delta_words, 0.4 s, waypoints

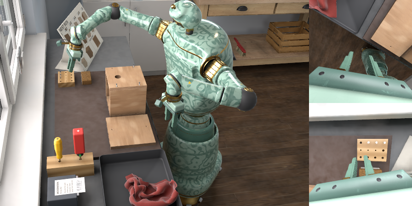R -398 1090 1752, -25 96 -14, -43 2 90, 20. L 130 1028 1264, 0 100 0, -49 0 87, 44. Base. Camera 1215, 3 59 80, 100 -6 0

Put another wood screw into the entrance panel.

R left 58 down 46 away 12 cw 13 L right 0 tipaway 0
